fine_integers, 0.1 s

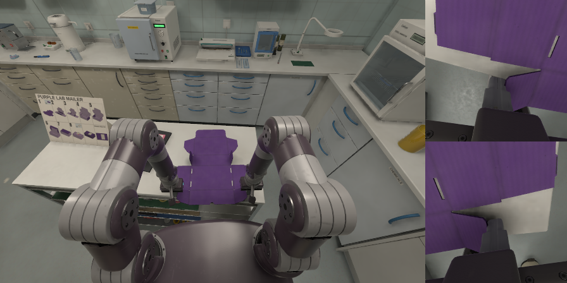R 318 -203 39, 0 -3 -100, -5 -100 3, 0. L 334 157 38, 1 3 -100, -5 -100 -3, 0. Base. Camera 18 -5 816, 63 -4 -77, -7 -100 0
31767,-20316,3906,31116,-751,82,0,33393,15674,3789,-31111,745,-102,0,0,0,0

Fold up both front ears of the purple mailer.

31911,-18296,5692,31167,-766,106,0,33249,13652,5562,-31154,782,-99,500,11,-10,3
